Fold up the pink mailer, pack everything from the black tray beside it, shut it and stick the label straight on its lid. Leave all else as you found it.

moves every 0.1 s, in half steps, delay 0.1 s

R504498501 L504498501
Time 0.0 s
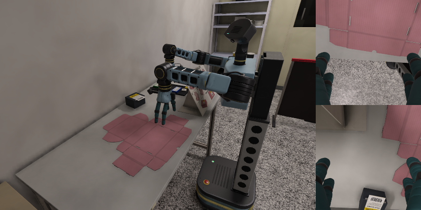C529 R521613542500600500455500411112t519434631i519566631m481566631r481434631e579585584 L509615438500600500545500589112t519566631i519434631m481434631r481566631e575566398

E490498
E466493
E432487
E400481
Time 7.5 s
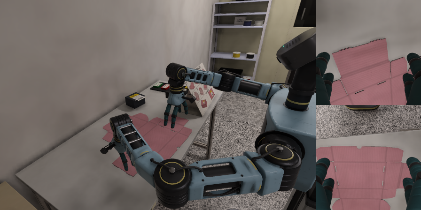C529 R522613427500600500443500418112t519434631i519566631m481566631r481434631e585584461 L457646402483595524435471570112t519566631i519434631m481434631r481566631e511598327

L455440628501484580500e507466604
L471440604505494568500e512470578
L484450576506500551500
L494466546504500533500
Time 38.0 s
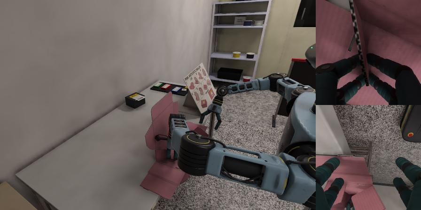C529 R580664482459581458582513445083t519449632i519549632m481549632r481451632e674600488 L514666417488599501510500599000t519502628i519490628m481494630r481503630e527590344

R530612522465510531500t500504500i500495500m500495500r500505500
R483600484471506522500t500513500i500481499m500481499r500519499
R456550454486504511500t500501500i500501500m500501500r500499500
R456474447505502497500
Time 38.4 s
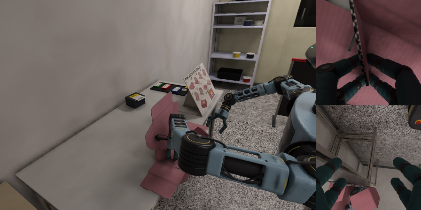C529 R588677487444564447577516438071t519455631i519542632m481542632r481458632e678604486 L514666417488599501510500600000t519502628i519490628m481494630r481503630e527590344

R468418459521502488500
R479386469533502485500r500494499
R477378465538504486500
R465382451541506487500r500497500
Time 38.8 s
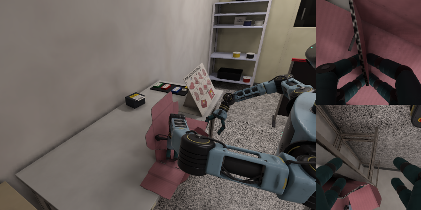C529 R583668479446570453577518438077t519453631i519546631m481546631r481454631e680601486 L514666417488599501510500599000t519502628i519490628m481494630r481503630e527590344

R456390435545508489500r500498500
R447404420551510492500
R441422407556510496500i500501500e430482524
R438446397563512499500e390482527
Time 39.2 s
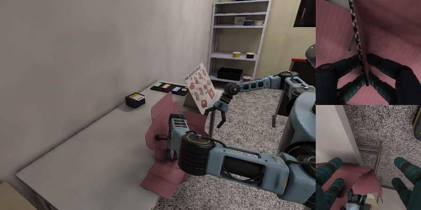C529 R577650470450583475576528441078t519453631i519547631m481547631r481452631e680597486 L514666417488599501510500600000t519502628i519490628m481494630r481503630e527590344

R437470388568510503500e348482524
R435498385568510508500r500501500
R436518391562506509500
R440530417540504508500
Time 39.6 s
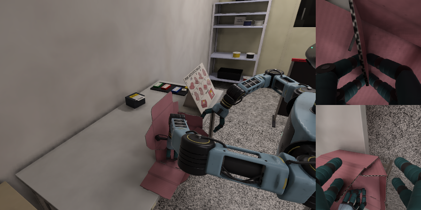C529 R568643453449585510572549451078t519453631i519547631m481547631r481450631e658595490 L514666417488599501510500599000t519502628i519490628m481494630r481503630e527590344

R446534449521502504500r500503500
R449530482503500493500
R448522503494498483500
R443514518488498477500
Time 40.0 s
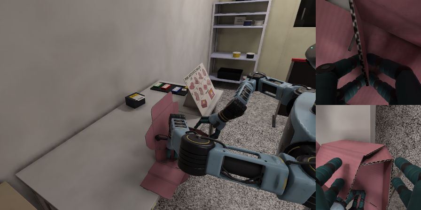C529 R560647443446580526569560459078t519453631i519547631m481547631r481452631e636597487 L514666417488599501510500599000t519503628i519490628m481494630r481504630e527590344

R446508526487492475500
R474506530493464476500
R508506533498428478500r500501501e551486518
R528508535501394483500
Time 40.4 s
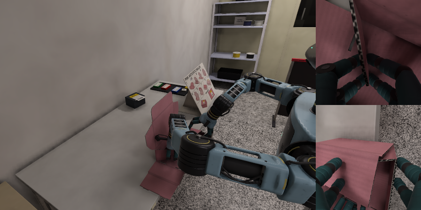C529 R552649445456588520577548458079t519453631i519548631m481548631r481453631e632596485 L514666417488599501510500600000t519503628i519490628m481494630r481504630e527590344

R529508536502372487500i500498500
R514508534503362489500r500505501
R494508532504358491500r500507501
R472510527505366490500r500508501
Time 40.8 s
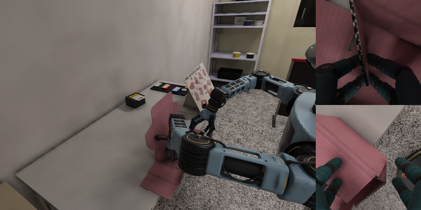C529 R556650450462592492590539520079t519453631i519548631m481547631r481448631e644595489 L514666417488599501510500600000t519502628i519490628m481494630r481504630e527590344

R456512520506378491500r500509501
R454520509506408491500r500510501
R461526501506440494500r500509501
R475524497504468495500r500508501
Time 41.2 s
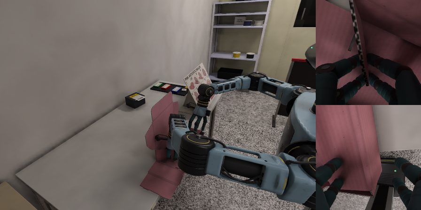C529 R551651454479594473556534576078t519453631i519548631m481547631r481451631e636597487 L514666417488599501510500600000t519502628i519490628m481494630r481504630e527590344

Rt500499500
hold
hold
Rr500504501
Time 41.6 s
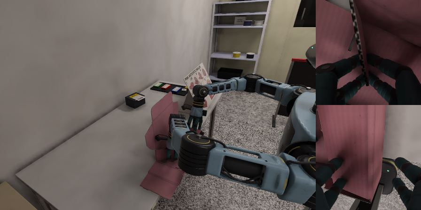C529 R548652454484594470545534583079t519453631i519548631m481547631r481454631e632598485 L514666417488599501510500600000t519502628i519490628m481494630r481504630e527590344

hold
Rr500503501
hold
hold
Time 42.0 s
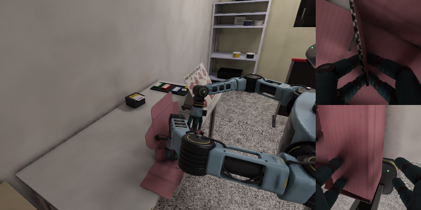C529 R548652454484594470545534583079t519453631i519548631m481547631r481454631e631598485 L514666417488599501510500600000t519502628i519490628m481494630r481504630e527590344

Rr500502501
hold
Rt499499501
Rr500502501
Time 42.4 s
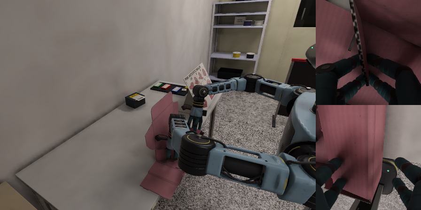C529 R548652454484594470545534583079t519452631i519548631m481547631r481454631e631598485 L514666417488599501510500600000t519502628i519490628m481494630r481504630e527590344

Rr500501501
hold
Ri500497500m500498500r500503501
Rt500504500i500492500m500492500r500508500
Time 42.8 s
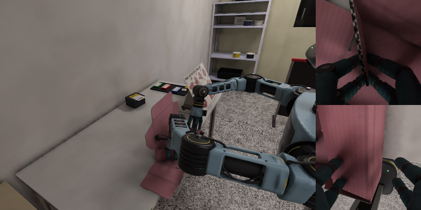C529 R548652454484594470545534583080t518451632i519548631m481547631r481453631e631598485 L514666417488599501510500600000t519502628i519490628m481494630r481504630e527590344

Rt501508500i500486500m500487500r500513500
R495514499505502497500t501512500i500483499m500483499r500520499
R492514495507502496500t500517499i500479498m500479498r500525498
R491516494510502494500i500487498m500487498r500520498
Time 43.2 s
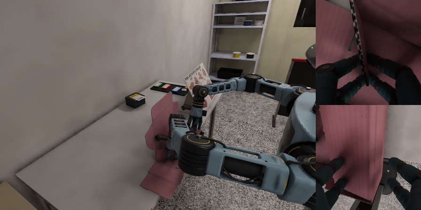C529 R548652453484594470545534583064t519456631i519536631m481536631r481457631e631598485 L514666417488599502510500600000t519503628i519490628m481494630r481504630e527590344

R490520492512502493500t500508499i500498499m500498499r500512499
R491522494512502493500t500503499i500505500m500505500r500506500
R491526494512502493500t500501500i500506501m500506501r500503501
R491530494512500493500t500500501i500507501m500507501r500500502
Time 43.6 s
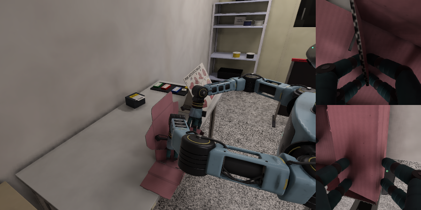C529 R547652451485595474545531584048t518464630i519528630m481528630r481465630e629597484 L514666417488599502510499600000t519503628i519490628m481494630r481504630e527590344

R492534495512500493500t500499501i500507501m500507501r500498502
R492538495515502491500t500502501i500503500m500503500r500500502
R493544497521502488500r500501502
R495550496529502482500t500505500i500492499m500492499r500507501
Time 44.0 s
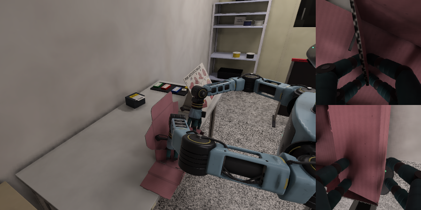C529 R547652451486596476545528585054t518464631i519535631m481535631r481464630e627597483 L514666417488599502510500600000t519502628i519490628m481494630r481504630e527590344

R495558499533502478500t500512498i500481496m500480496r500519498
R496566500537502475500t501520496i500469491m500469491r500531493
R491506505496500500500t501524495i500468488m500468488r500536490 L490506503499500498500
R492508507
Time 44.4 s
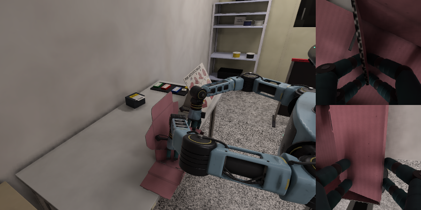C529 R546652450490599486547517587047t518466629i519529630m481529630r481466628e623595481 L515666417487599502510499600000t519502628i519490629m481494630r481504630e527590344

hold
Rt500516497i500471489r500528492
hold
Rt500510499i500477492m500476492r500520495 L498508497
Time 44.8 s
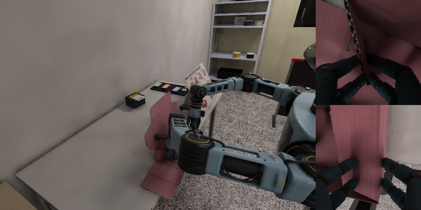C529 R546651452486596477546526585035t519475628i519526630m481526630r481475628e627596483 L514666418488599501510500600000t519503628i519490629m481494630r481504630e527590344

R501514497498500501500t500504500i500484495m500483495r500513498 L499512498
R503512498490498506500t500496502i500497499m500497499r500500502 L499516498
R504510500480498510500t500491503i500506501m500506501r500492503 L499520498
R505508501477498512500t500490502i500509501m500509501r500490502 L499524498
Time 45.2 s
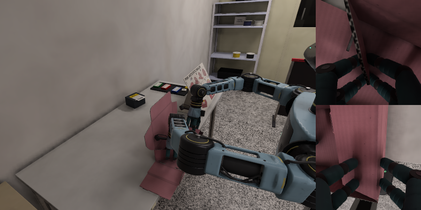C529 R546651452485596475545529584031t519477629i519524630m481524630r481477629e628597483 L514666417487599502510500600000t519502628i519490629m481494630r481504630e527589344

R505506501475498513500t500490501i500510501m500510501r500489502
R503502505475500513500t500493500r500491501
R502500503482500509500t500498500i500502500m500502500r500493501
R499502503489500505500t500501500
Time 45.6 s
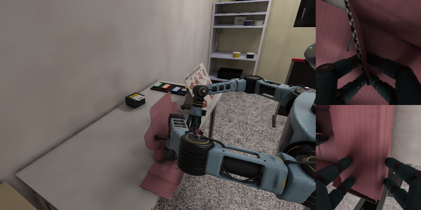C529 R546651452478590462542544579052t519465631i519534631m481534631r481466631e633600486 L514666417488599502509499600000t519502628i519490629m481494630r481504630e527590344

Rt500503500i500495500m500495500r500505500
Rt500506500i500490499m500490499r500512499
Rt500506499r500512498
Rt500506499i500491498m500491498r500511498
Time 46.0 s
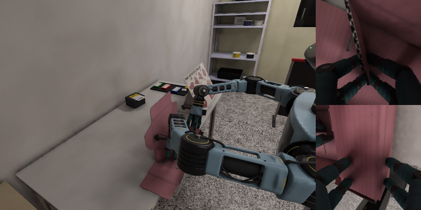C529 R547651452477587457541549577049t519467631i519532631m481532631r481467631e635602486 L514666417488599502509499600000t519502628i519490629m481494630r481504630e527590344

Rt500505499i500492498m500492498
Ri500493499
R498502497t500501500i500497500m500497500r500503500
Rt500499500i500499500m500499500r500501500
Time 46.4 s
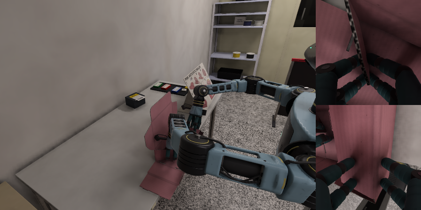C529 R547651452477587457541549577038t519473630i519526630m481526630r481473630e635602486 L514666417488599502509499600000t519502628i519490629m481494630r481504630e527590344

Rt500498500i500501500m500501500r500499500
Rt500497500m500501500
Rt500498501i500501501r500498501
Rt500498501m500501501
Rt500497501i500506501m500506501r500493501
Ri500506500m500507501r500493501
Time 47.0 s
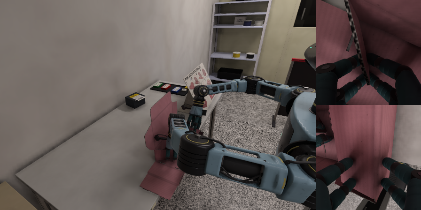C529 R547651452477587457541549577043t519469631i519529631m481529631r481472631e635602486 L514666417488599502509499600000t519503628i519490629m481494630r481504630e527590344

Rm500505500r500493500
Ri500502500m500501500
Rr500499500
Rt500498500m500501500
R499502498m500501500r500501500 L499526498
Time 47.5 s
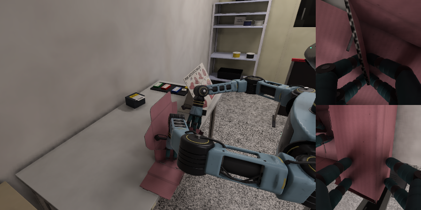C529 R547651452477587457541549577050t519467631i519534631m481534631r481464631e635602486 L514666417488599502510499600000t519503628i519490629m481494630r481504630e527590344

Rt500497500i500501500
R500504496t499497500m500501500r500499500 L499528498
Rt499497500m500501500
R510506489498500501500i500501500 L499530498
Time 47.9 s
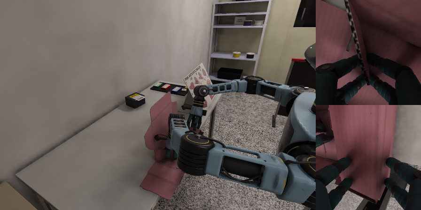C529 R547651452476587457541549577053t519465631i519534631m481534631r481465631e635602486 L514666417488599502510499600000t519502628i519490629m481494630r481504630e527590344

R527506483495500503500t500501500m500501500
R545506478485500502500
R552508478474504499500
R543508483472514500500r500501500
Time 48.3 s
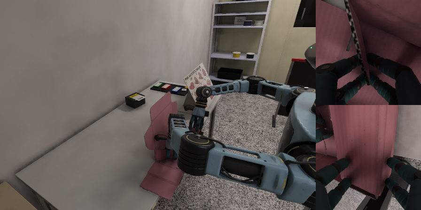C529 R551652449475586455540552576055t518464631i519536631m481536631r481464631e639603487 L514666417488599502510499600000t519502628i519490629m481494630r481504630e527590344

R525508487479528501500t501501500
R508506490489542505500
R498506492495548503500
R492504495498550504500e534484505
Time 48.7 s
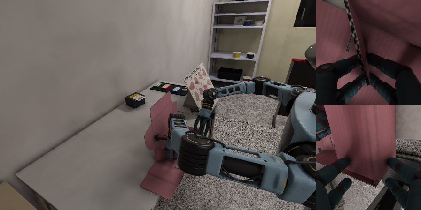C529 R556652447467579448549561563056t519464631i519536631m481536631r481464631e649605489 L514666417488599502510499600000t519502628i519490629m481494630r481504630e527590344

R489502497502550503500e525486503
R484500500504552502500e513486502
R482500501505552501500t500502500e505490501
R481494504505548509500
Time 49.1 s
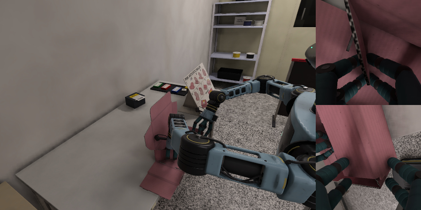C529 R555653447452578461564562546057t519464631i519537631m481536631r481464631e654603490 L514666417488599502510499600000t519502628i519490629m481494630r481504630e527590344

R486486504502542520500i500498500
R490484503500530523500
R493488500499516517500i500497500m500498500
Rt500499500i500496499
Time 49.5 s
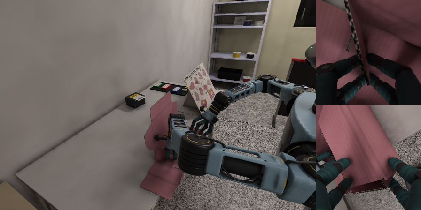C529 R553651448438574476568567530056t519465631i519537631m481538631r481464631e657602490 L514666418488599502510499600000t519503628i519490629m481494630r481504630e527590344

Rm500496500
R496500500m500495500
Ri500496500m500494500
R494502501500500496500i500496500
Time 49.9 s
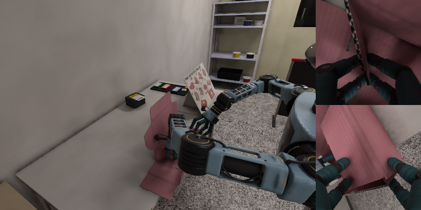C529 R552650448434572478566569528056t519465631i519537631m481539631r481464631e658602490 L514666418488599502510499600000t519502628i519490629m481494630r481504630e527590344

R486504504501500483500m500494499
R479506504504500467500i500496500m500494499
R477508500509500457500m500494499
R477510497513500452500
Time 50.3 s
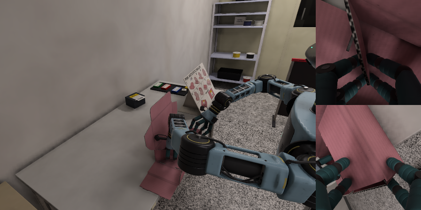C529 R551650448440577478571564528054t519465631i519535631m481536631r481464631e654602490 L514666418488599502509499600000t519503628i519490629m481494630r481504630e527590344

R481512495518500452500i500499500
R484514496518500452500
R485516495518500452500
R485518495518500452500i500501500m500496500
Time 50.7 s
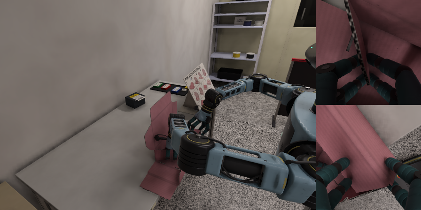C529 R549652448462592486586540533053t519464631i519533631m481535631r481464631e639599487 L514666418488599502510499600000t519503628i519490629m481494630r481504630e527590344

R488522496519498451500t499500500
R490524495517498455500i500501500
R493518497513498467500i500501500m500497501
R495512499506500482500m500498501
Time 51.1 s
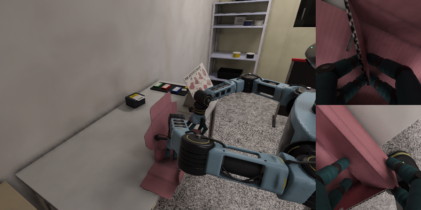C529 R548655447488599495593513535054t518464631i519534631m481534631r481464631e623596481 L514666418488599502510499600000t519503628i519490629m481494630r481504630e527590344

hold
Rm500498500
Rm500498500
Rt501501500m500499500
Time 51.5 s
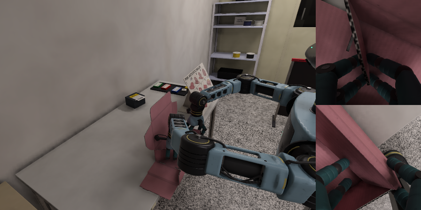C529 R548656447495600498593505535055t518464631i519535631m481534631r481464631e620596479 L514666417488599502510499600000t519503628i519490629m481494630r481504630e527590344

R504506502499490498500i500501501
R515506505499476498500
R517508509500462500500
R512506512500454500500i500499500
R500508512500454500500m500500499
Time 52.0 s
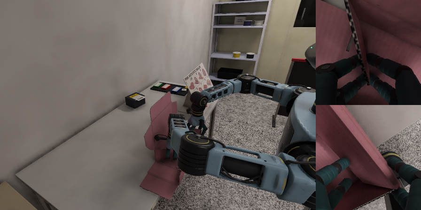C529 R549657447495600498590505542056t519464631i519536632m481534631r481464631e621596480 L514666417488599502510499600000t519503628i519490629m481494630r481504630e527590344

R491506512497454499500t500502500
R485506514498454501500m500501499e496498498
R483504518498452501500e490496495
R480504517498452501500
